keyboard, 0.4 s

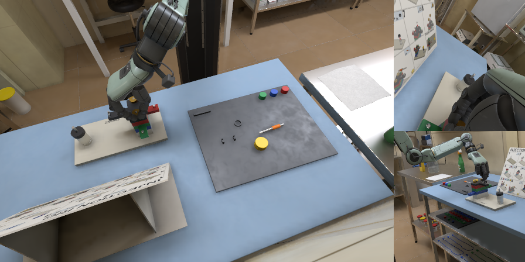R -194 469 358, 0 100 -1, -98 0 -18, 6, tips 29 46 146, 31 64 147, 8 79 150, -13 51 68. Base. Camera 600, -4 85 53, 100 4 0

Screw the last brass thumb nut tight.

> z27 thumb -8 -13 2 index -1 20 2 middle -1 4 0 ring 0 -2 9
